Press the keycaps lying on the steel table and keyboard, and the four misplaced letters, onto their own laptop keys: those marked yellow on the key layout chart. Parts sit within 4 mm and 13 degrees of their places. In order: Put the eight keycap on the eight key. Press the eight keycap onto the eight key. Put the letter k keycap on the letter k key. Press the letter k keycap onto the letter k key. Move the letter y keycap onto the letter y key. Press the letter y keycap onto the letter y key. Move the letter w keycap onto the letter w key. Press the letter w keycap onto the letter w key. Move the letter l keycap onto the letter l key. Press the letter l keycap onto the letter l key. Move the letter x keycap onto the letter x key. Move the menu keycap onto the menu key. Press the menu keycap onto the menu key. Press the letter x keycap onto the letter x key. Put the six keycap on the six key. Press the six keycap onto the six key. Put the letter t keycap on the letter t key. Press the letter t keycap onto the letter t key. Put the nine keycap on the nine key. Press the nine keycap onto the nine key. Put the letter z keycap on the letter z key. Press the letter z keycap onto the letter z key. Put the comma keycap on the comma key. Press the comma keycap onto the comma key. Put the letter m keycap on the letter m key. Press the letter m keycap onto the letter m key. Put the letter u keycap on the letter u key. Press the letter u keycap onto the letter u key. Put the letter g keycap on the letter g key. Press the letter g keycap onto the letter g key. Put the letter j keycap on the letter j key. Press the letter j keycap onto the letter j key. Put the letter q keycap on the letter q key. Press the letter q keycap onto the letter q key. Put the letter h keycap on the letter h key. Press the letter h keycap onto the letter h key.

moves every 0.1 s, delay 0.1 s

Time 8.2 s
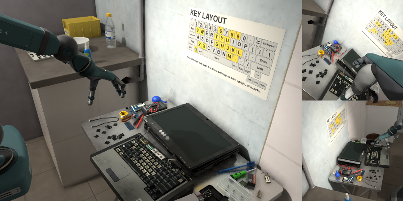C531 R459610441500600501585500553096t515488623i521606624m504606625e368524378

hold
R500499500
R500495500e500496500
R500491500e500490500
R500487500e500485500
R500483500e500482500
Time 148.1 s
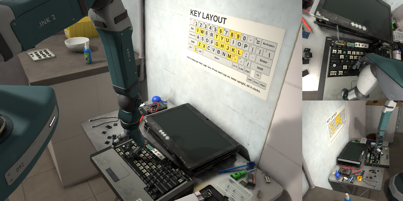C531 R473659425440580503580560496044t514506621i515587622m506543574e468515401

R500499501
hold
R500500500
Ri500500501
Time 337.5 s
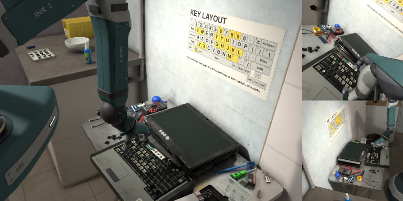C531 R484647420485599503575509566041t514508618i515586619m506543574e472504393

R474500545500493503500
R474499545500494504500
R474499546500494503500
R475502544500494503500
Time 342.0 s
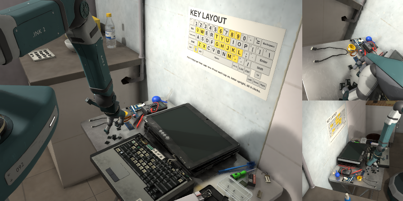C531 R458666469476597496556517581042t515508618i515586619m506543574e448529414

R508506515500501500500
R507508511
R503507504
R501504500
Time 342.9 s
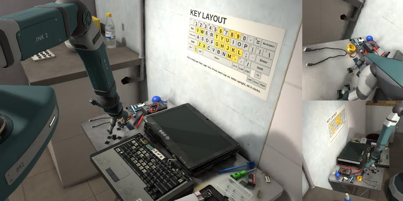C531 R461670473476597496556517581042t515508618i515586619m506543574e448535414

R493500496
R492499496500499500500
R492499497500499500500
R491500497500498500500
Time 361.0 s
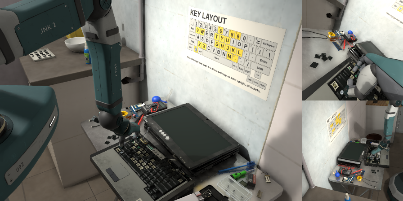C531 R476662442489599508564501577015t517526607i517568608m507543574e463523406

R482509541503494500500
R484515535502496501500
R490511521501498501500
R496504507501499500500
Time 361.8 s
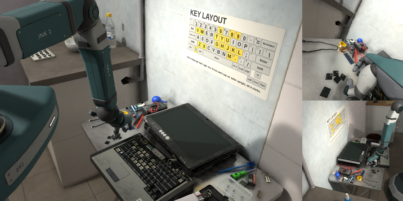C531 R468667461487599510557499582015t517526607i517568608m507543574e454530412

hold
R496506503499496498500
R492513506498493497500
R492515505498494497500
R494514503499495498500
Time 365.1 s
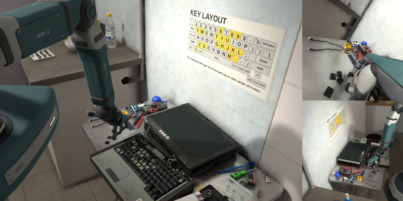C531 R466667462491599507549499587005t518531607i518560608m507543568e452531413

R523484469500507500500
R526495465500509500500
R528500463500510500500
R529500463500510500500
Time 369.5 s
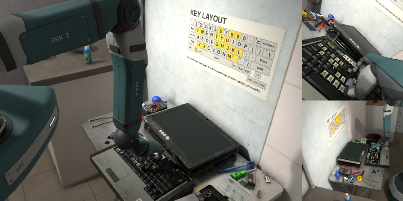C531 R499666417496600507578499563015t517526606i517568607m507543574e482527393

R492498493496501505500
R496500496
R499500499
hold
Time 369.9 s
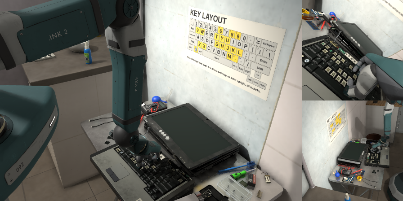C531 R496665415491600503578506562015t517526606i517568607m507543574e481524392

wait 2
R497503499500499500500
R495505498
R497505499
R499503500
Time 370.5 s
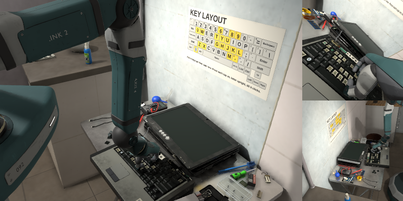C531 R495666414491600503578506562015t517526606i517568607m507543574e481525393

hold
R500501500
hold
R500501500
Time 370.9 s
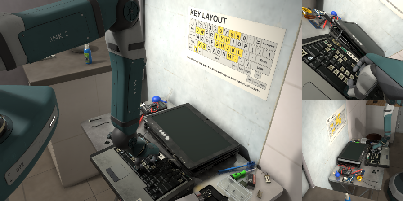C531 R495667414491600503578506562015t517526606i517568607m507543574e481526393

Ri500501501
R500501500
hold
hold
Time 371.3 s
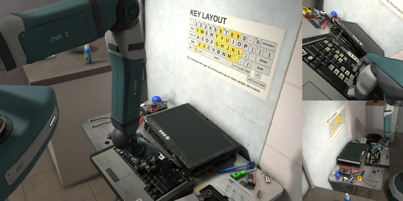C531 R495668414491600503578506562015t517526606i517568607m507543574e481526393

R500499500
R500496500
R502494501
R504494501
R503497500
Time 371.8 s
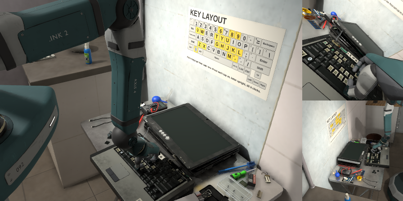C531 R495666414491600503578506562015t517526606i517568608m507543574e481524393

R502499500
R501500500500500500500
hold
hold
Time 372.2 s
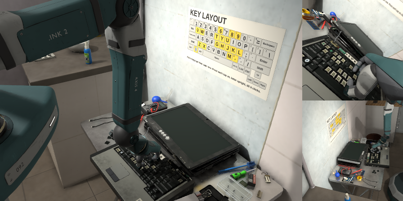C531 R496665415491600502578506562015t517526606i517568608m507543574e481524392

R498478501t499494501i499505500
R495458503500500501500t498487507i498516509
R489454509500498501500t497484511i498517511
R481462515500496502500
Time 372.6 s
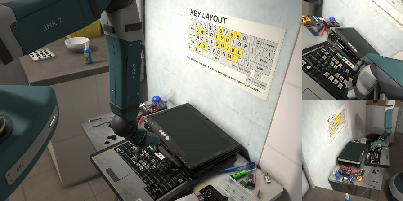C531 R495654416490599503578506563028t516518610i516578614m507543574e479514391

R472478523500494503500
R464492530500492504500t500497502
R460499532500492504500
R459500532500492504500
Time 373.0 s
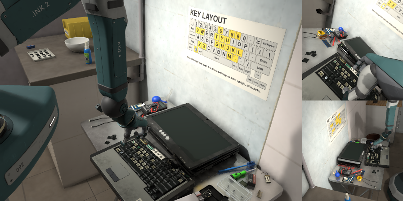C531 R482646426486599501571509570041t514508618i515586619m507543574e468504395

R459500532500492504500t501500500
R459500533499492504500
R459500533499493504500
R460503531500494504500
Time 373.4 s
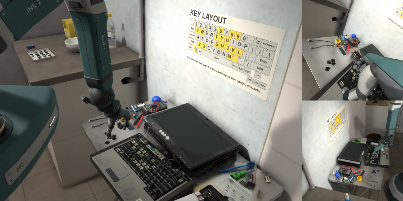C531 R465646440480598498561514578042t515508618i515586619m507543574e456504402

R466517526500495503500
R474532521499496502500
R481542515500497501500
R487542509500498501500
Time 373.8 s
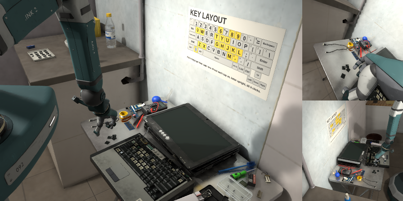C531 R452656450477597495555517582042t515508618i515586619m507543574e447511410

R493527504
hold
hold
hold
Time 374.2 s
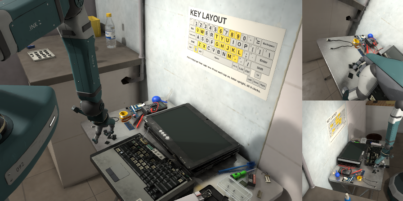C531 R449665452476597495554518582042t515508618i515586619m507543574e445523414

R500500500
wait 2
R500506500
R500511501
R500511501
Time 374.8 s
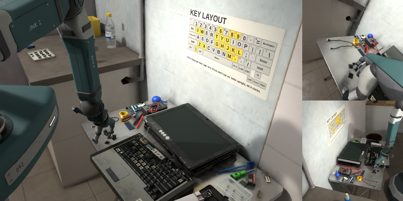C531 R449666452476597495554518582042t515508618i515586619m507543574e445524414

R500508502
R499504505501499500500
R498501507
R498500509500499500500
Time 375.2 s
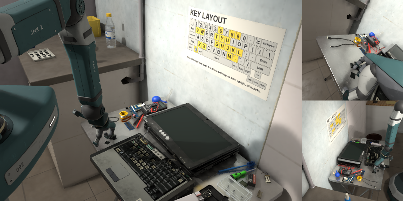C531 R449670454476597495553517583042t515508618i515586619m507543574e445528415

R498500509500499500500
R499499510500499500500
R499499509500499500500
R498500509500499500500
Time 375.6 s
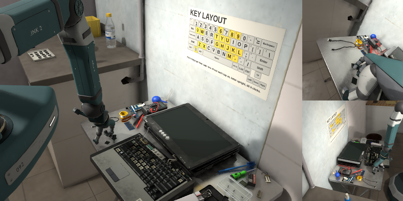C531 R448670458476597495552517584042t515508618i515586619m507543574e444529415

R498499509
R499493504
R500488500
R501490498
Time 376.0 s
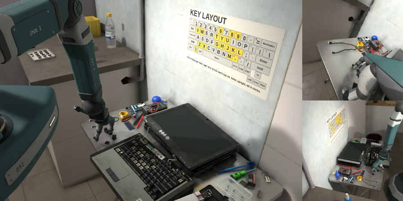C531 R448669461476597494551518584042t515508618i515586619m507543574e443528415

hold
hold
hold
R507501507509507501500t500508492i501488488
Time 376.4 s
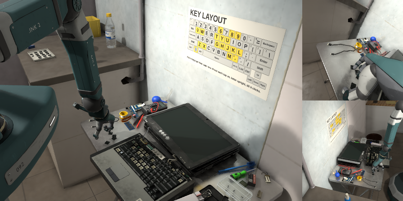C531 R448666460476597494551517584042t515508618i515586619m507543574e443526415

R514502513518515503500t501511488
R517503515521517505500t501510489i501490490
R516502514521516505500t501508494i501493497
R510501508514510504500t501504499
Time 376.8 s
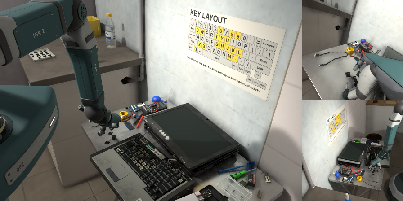C531 R453667467473593523567501574025t516519607i516574608m507543574e445531415

Ri501495500
Rt500501500
Rt500501500
Rt500504500
Rt500501500i500498500m500500499
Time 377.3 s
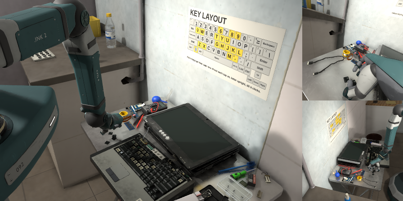C531 R455667469472590533571496570018t517523606i517568607m507543574e447535415

Rt501503500i499500500m499500500
Rt500501499i500498499m500500499
Rt500501500i500501500m500500501
hold
R500500500500499499500
R499502501497494495500
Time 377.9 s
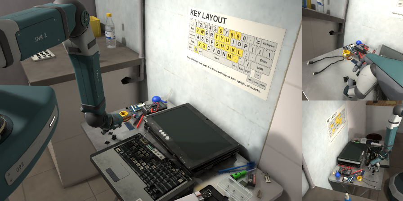C531 R455667469473590533571496570015t517526606i517567607m506543574e447535415

R499504502495489491500
R499503503494488490500
R498503503494487490500
R498503503494487490500
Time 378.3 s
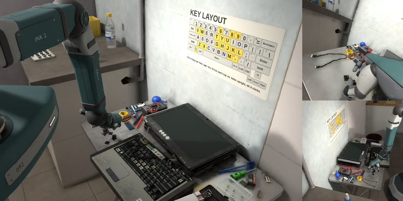C531 R455668469479595523561494579015t517526607i517568607m506543575e446535415

R499504502494487490500
R499504503495486490500
R498504502495486490500
R498503503494486490500
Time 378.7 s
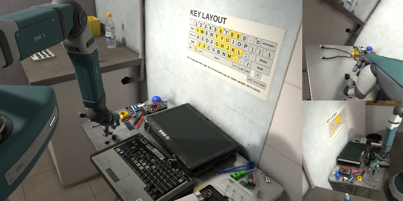C531 R455670470491599512542493590015t517526607i517568607m506543575e445535415

R498503503494486491500
R498505503495486491500
R498506502496487491500
R499507501497492495500
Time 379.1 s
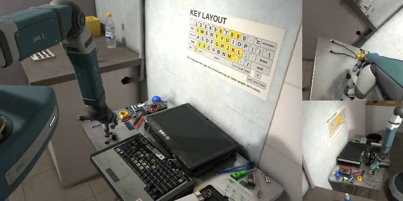C531 R455672471504600502521497598015t517526607i517568607m506543575e443536416

R499508500498497498500
R499506500
hold
hold
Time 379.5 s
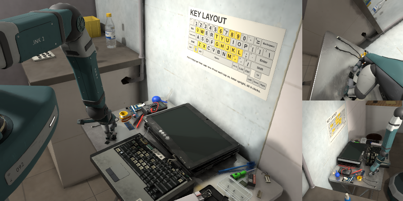C531 R454675471509600500513499599015t517526606i517567607m506543575e443539416

Rt501505500i500496501
hold
Ri500496501
Ri500496500
